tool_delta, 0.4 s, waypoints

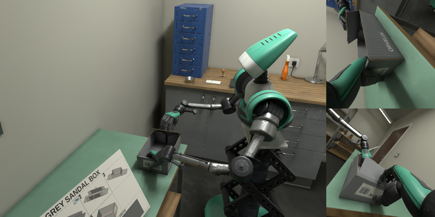R 50 833 1458, -35 78 -52, -42 -62 -66, 41, tips 15 13 124, 20 61 121, 4 79 125, -12 81 121, -27 83 110. L -52 901 1163, -59 81 3, -11 -4 -99, 5, tips 12 -46 125, 21 -65 124, 5 -67 124, -13 -69 121, -27 -68 109. Base. Camera 926, 1 43 90, 100 -2 0

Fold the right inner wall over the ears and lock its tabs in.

R501503521525514479518t500499500i503535503m500502500r500500500 L505494504500500500495t505475489i499506498m499502499r500503500l501502499 B500500500
